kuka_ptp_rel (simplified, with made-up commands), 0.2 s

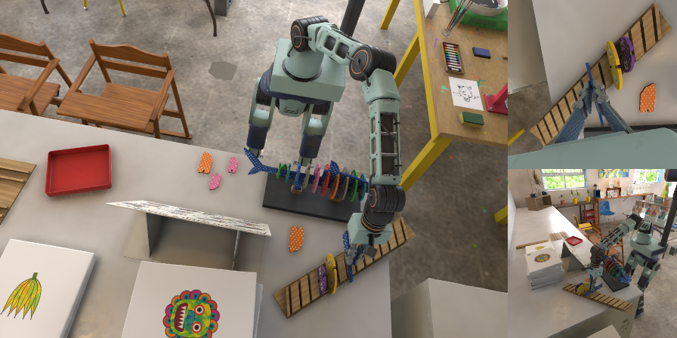R joints -30 61 -23 56 22 56 -1, 701 224 89, 18 3 -98, 17 -99 0, 5. Torso joints 424. Base. Camera 1120 -94 1100, -55 -1 -83, -15 98 9

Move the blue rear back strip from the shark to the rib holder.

PTP_REL {A1 0.16, A2 0.79, A3 0.33, A4 0.23, A5 0.14, A6 -1.13, A7 -0.24}
GRIP(0.0)
